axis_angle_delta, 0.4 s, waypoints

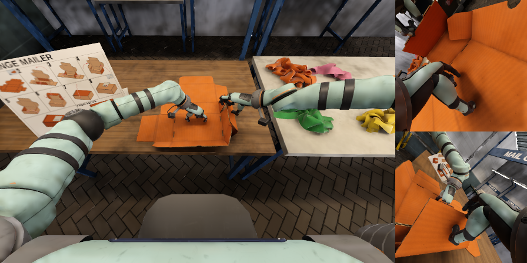R 501 -120 921, 19 34 -92, 47 80 38, 25, tips 13 13 90, 13 65 91, 5 37 63. L 519 4 811, 1 0 -100, 0 100 0, 45, tips 11 -1 101, 13 -79 102, 5 -37 62. Base. Head 0 50. Camera 139 -1 1336, 52 0 -85, 0 -100 0

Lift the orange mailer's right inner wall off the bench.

right position: 0.1 0.7 1.6; rotation: -0.88 0.46 0.06 11.7; gripper: 2.6; thumb: 0.1 -0.1 0.0; index: 0.1 0.1 0.0; middle: 0.0 0.0 0.0
left position: 0.0 0.1 -0.9; rotation: -0.94 0.33 -0.05 1.0; gripper: 4.0; thumb: 0.0 -0.3 0.0; index: 0.0 0.2 0.1; middle: 0.0 0.0 0.1
